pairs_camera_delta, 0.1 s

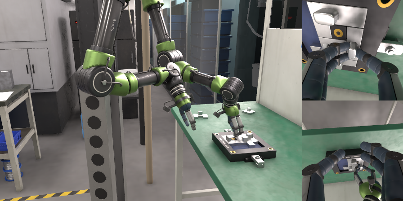R 171 101 1073, 37 84 40, -20 -35 92, 29, tips 0 -23 145, 12 23 147, -12 22 146. L 397 147 1173, 29 93 21, -10 -18 98, 8, tips 0 13 144, 12 -12 146, -12 -12 146. Base. Camera 549, -2 -96 -29

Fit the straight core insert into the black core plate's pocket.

R: position x=+0 y=+0 z=+0 rotation rx=-0.1 ry=+0.0 rz=+0.0 grip=-1 thumb thumb_x=+0 thumb_y=+1 thumb_z=+0 index index_x=+0 index_y=+0 index_z=+0 middle middle_x=+0 middle_y=+0 middle_z=+0 | L: position x=+0 y=+1 z=+0 grip=-8 thumb thumb_x=+0 thumb_y=+1 thumb_z=+0 index index_x=+0 index_y=-1 index_z=+0 middle middle_x=+0 middle_y=-1 middle_z=+0 | base forward=+0 left=+0 turn_left=+0.0
